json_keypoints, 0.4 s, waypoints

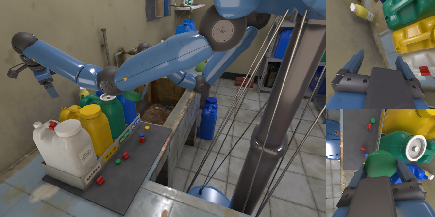R 490 88 616, 20 29 -94, 78 53 33, 85. L 721 347 703, 34 -26 -90, -84 34 -42, 94. Base. Camera -90 670 1039, 48 -70 -53, -83 -56 -1
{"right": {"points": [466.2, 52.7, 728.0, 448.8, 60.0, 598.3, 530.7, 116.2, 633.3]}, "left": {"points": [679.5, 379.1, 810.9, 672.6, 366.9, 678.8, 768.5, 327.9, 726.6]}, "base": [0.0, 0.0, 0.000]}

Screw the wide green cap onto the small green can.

{"right": {"points": [493.1, 97.0, 761.8, 511.9, 83.8, 634.6, 529.1, 173.5, 664.0]}}
